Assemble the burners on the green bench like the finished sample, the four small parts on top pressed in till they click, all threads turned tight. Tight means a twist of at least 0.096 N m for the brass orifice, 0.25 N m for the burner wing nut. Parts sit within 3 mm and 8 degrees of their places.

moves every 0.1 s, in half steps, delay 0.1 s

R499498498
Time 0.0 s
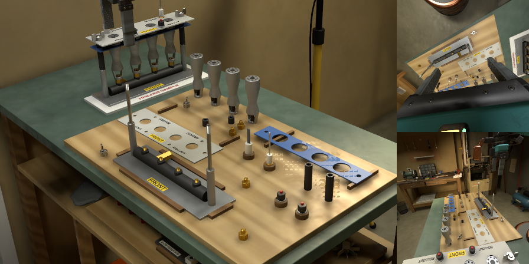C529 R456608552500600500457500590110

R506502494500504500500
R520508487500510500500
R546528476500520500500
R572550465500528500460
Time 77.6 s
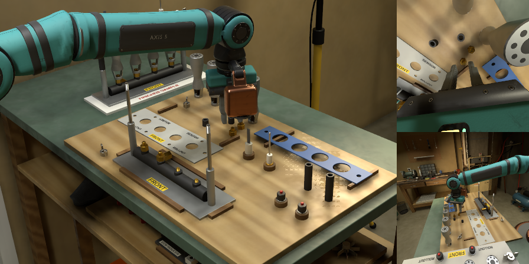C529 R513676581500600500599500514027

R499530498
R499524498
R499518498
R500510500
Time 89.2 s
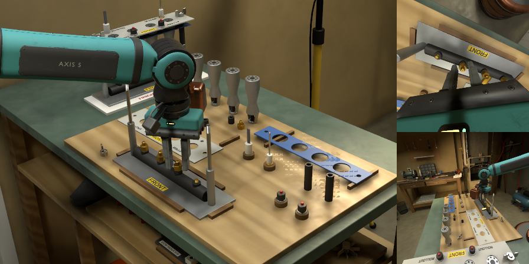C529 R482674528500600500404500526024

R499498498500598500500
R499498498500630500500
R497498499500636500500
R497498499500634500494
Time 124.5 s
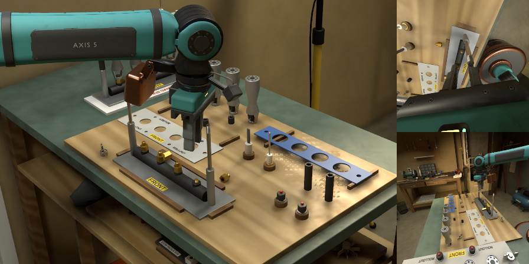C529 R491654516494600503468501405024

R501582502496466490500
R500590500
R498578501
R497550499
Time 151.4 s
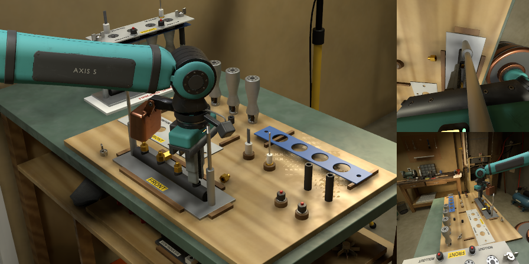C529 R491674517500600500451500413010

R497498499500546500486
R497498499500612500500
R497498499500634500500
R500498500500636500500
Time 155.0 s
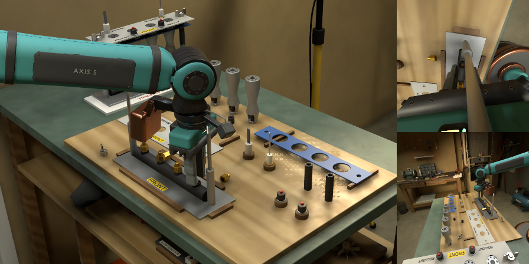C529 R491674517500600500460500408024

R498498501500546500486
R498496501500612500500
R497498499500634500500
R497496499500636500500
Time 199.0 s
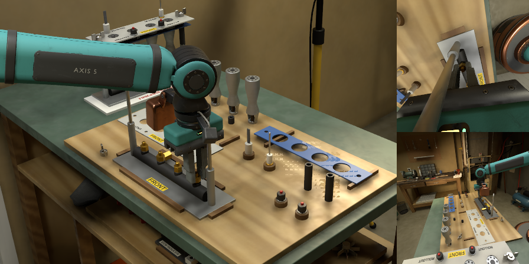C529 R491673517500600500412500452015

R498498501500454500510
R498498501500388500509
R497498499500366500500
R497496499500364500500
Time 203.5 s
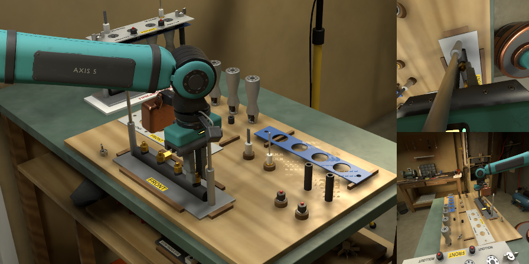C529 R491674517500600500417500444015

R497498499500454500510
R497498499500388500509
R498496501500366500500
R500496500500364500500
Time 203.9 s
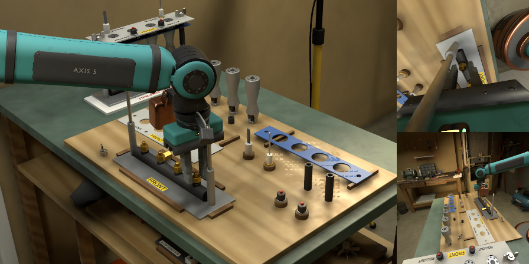C529 R491674517500600500420500441025

R500498500500380500500
R499498498500458500500
R497498499500546500486
R497498499500612500500
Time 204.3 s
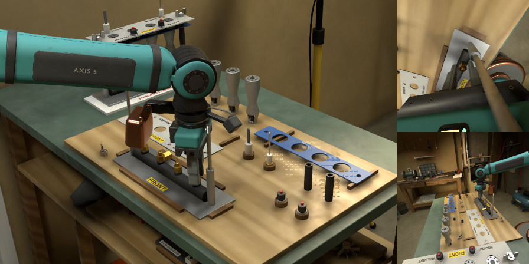C529 R492674517500600500475500403024

R498498501500632500500
R498498501500636500500
R498498501500620500494
R498496501500544500500
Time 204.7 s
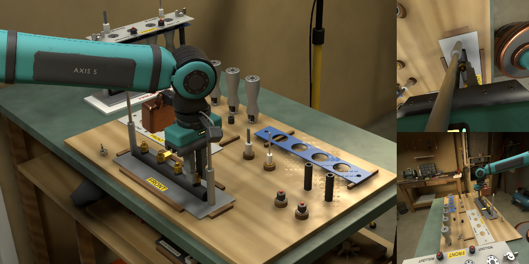C529 R491674516500600500417500444015

R498496501500454500510
R498496501502388499509
R497498499502366499500
R497498499500364500500
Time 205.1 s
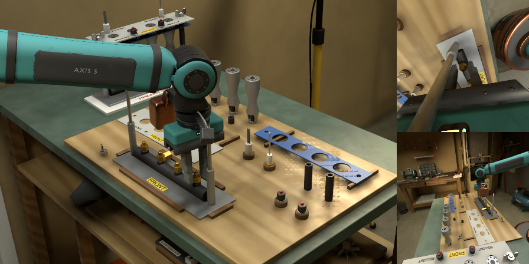C529 R492673517500600500419500441025

R497498499499380498500
R498498501500456500500
R498498501500546500486
R498498501500612500500
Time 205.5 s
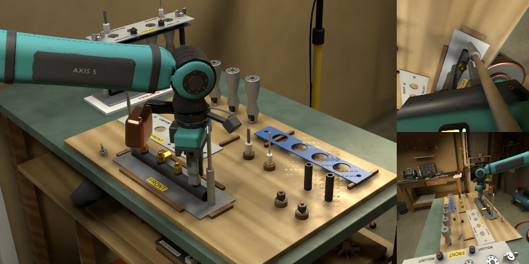C529 R491674517500600500476500403024

R498498501500634500500
R498498501500636500500
R497498499500620500494
R497498499500542500500
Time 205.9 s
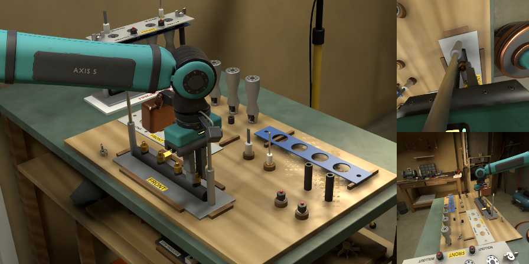C529 R491674517500600500423500436015

R497498499500454500510
R497498499500390500509
R497498499500368500500
R498496501500364500500
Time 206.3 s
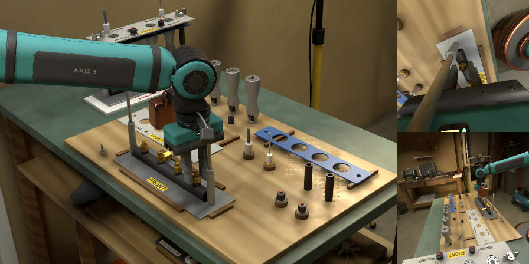C529 R491674517500600500420500441025

R500496500500378500500
R500498500500456500500
R497498499500546500486
R497498499500612500500
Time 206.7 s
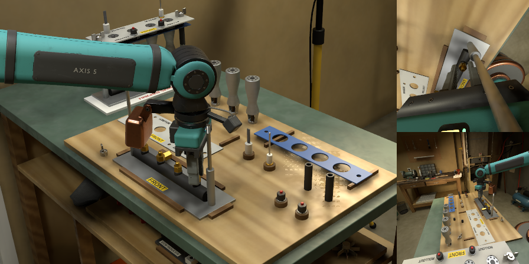C529 R491674517500600500476500403024

R498498501500634500500
R498498501500638500500
R498498501500622500494
R498498501500542500500
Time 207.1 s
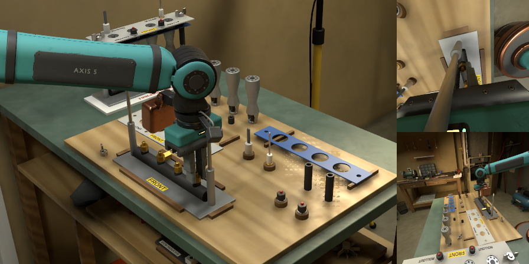C529 R491674517500600500417500444015

R498498501500454500510
R498498501500388500509
R497498499500368500500
R497496499500364500500
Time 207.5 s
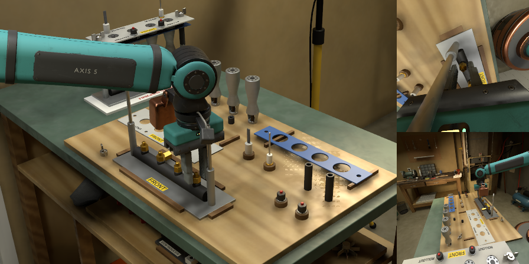C529 R491674517500600500414500449025

R497496499500378500500
R498498501500456500500
R498498501500546500486
R498498501500612500500
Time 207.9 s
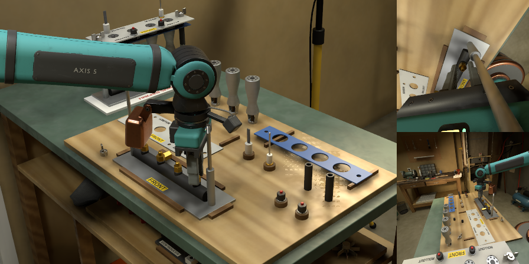C529 R491674517500600500475500403024

R498498501500634500500
R498498501500636500500
R497498499500628500494
R497498499499590498500
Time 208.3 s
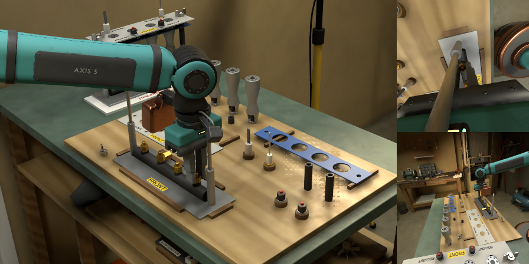C529 R491674517499600500424500436015

hold
hold
R497498499500502500500
hold
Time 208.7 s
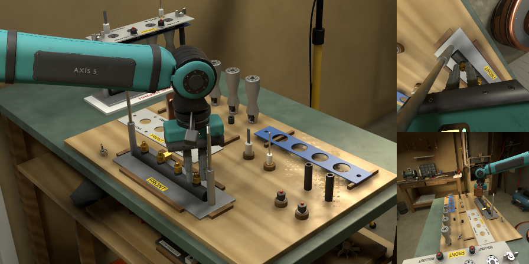C529 R491674517500600500402500480015

hold
R497498499500502500510
R497498499500498500509
R498496501500468500500
R498496501500432500500
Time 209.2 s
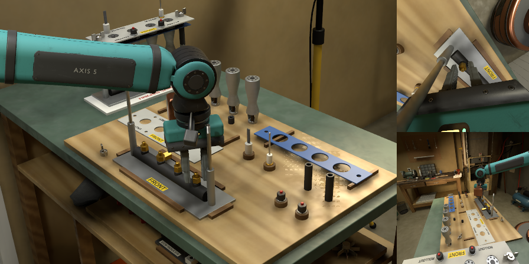C529 R491674517500600500402500481024

R498496501502406499500
R499498498502398499500
R499498498500396500500
R499498498500396500500
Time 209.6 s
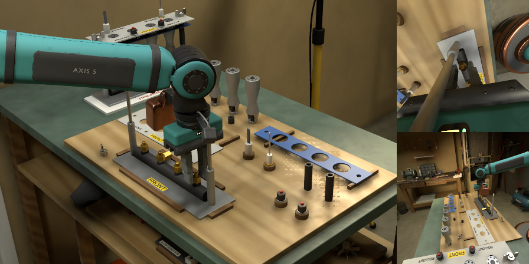C529 R491674517500600501422500438024

R498498501500396500500
R498498501500412500500
R498498501500480500500
R498498501498558501486
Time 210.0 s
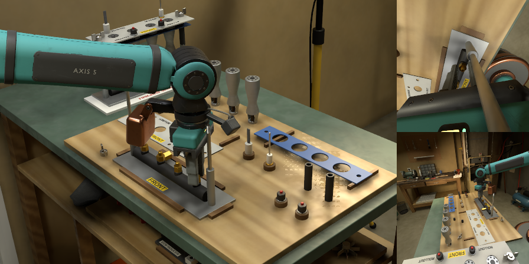C529 R491674517500600501473501404024

R497498499500614500500
R497498499500634500500
R497498499500636500500
R497498499500622500494
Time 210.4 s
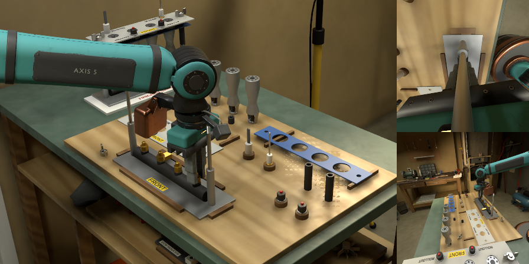C529 R491674517500600500431500428015

R498498501500542500500
R498496501500454500510
R498496501500388500509
R497498499500368500500
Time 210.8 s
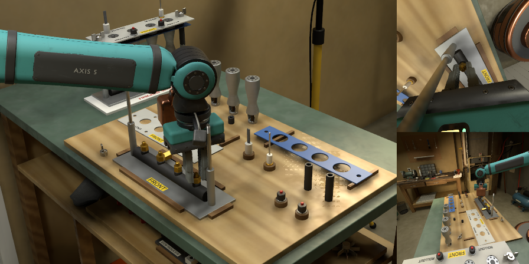C529 R491674517500600500410500457025

R497498499500364500500
R497498499500378500500
R498498501500456500500
R498498501500546500486
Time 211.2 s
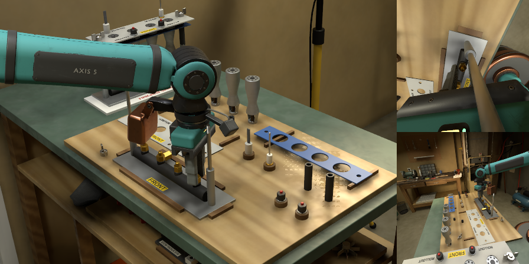C529 R491674517500600500460500408024

R498498501500612500500
R498498501499634498500
R497498499499636498500
R497498499500622500494
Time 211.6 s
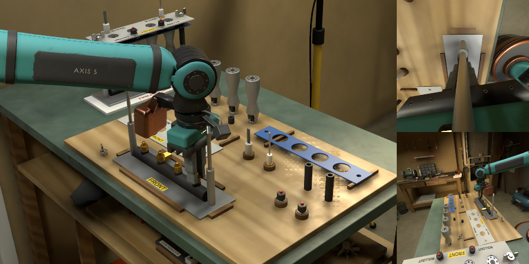C529 R491674517500600500431500428016

R497498499502544499500
R497498499500460500510
R497498499500420500509
R498496501500428500500
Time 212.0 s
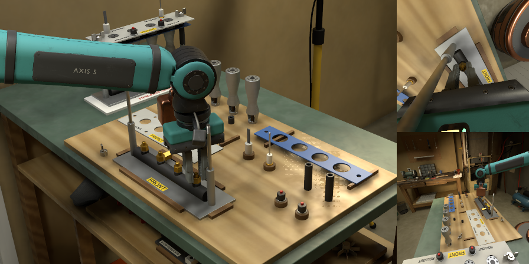C529 R491674517500600500409500458026

R500496500500446500500
R498496501500454500500
R497498499500456500500
R497498499500452500500
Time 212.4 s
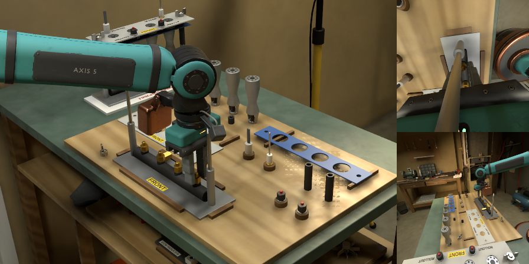C529 R491674517500600500433500426024

R497498499500428500500
R498498501500408500500
R498498501500458500500
R498498501500540500486
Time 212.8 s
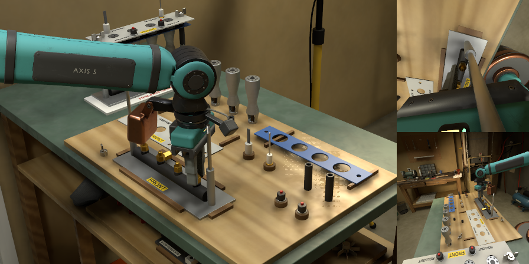C529 R491674517500600500468500405024

R499498498500608500500
R499498498500632500500
R499498498500636500500
R497498499500626500500
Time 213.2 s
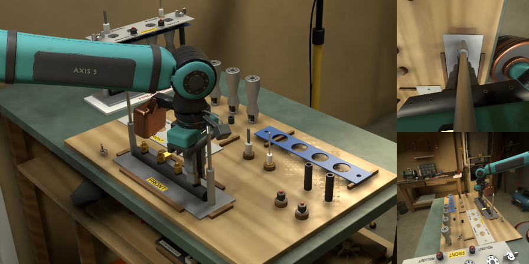C529 R491674517500600500432500426016

R497498499500552500494
R497498499499462498510
R497498499499392498509
R497496499500368500500
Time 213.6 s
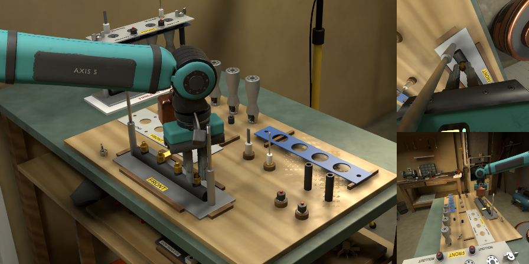C529 R491674517500600500406500465015

R498496501500364500500
R500498500500374500500
R498498501500448500500
R497498499500538500486
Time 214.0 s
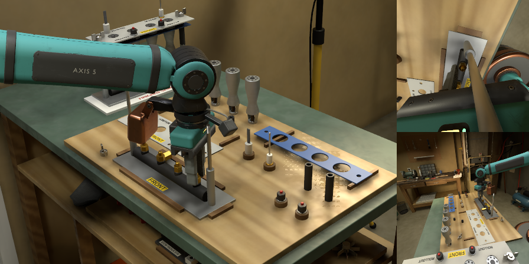C529 R491674517500600500458500409024

R498498501500608500500
R497498499500632500500
R497498499500636500500
R497498499500626500494
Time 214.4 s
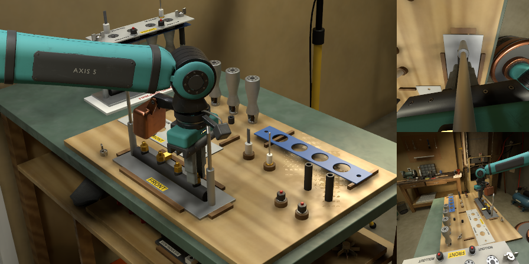C529 R491674517500600500432500426015

R497498499500552500500
R497498499500462500510
R497496499500394500509
R497496499500368500500
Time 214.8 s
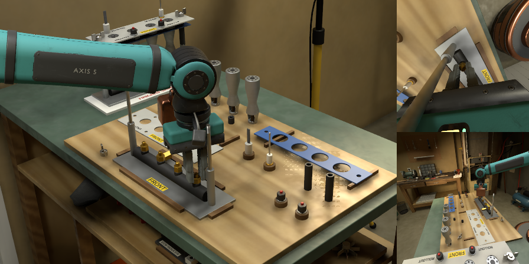C529 R491674517500600500409500458019

R498498501500364500500
R498498501500374500500
R498498501500448500500
R500498500500538500486
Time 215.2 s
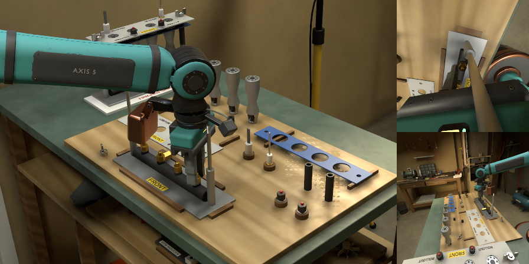C529 R491674517500600500458500409024

R499498498500608500500
R500498500500632500500
R497498499500636500500
R497498499500632500494
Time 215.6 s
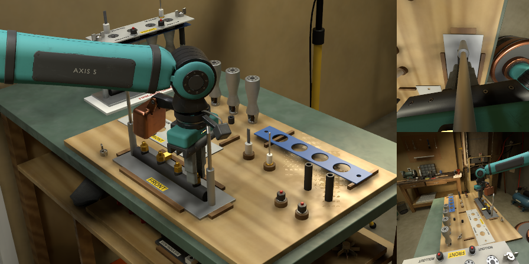C529 R491674517500600500432500426016

R497498499500594500500
R497498499500550500500
hold
hold
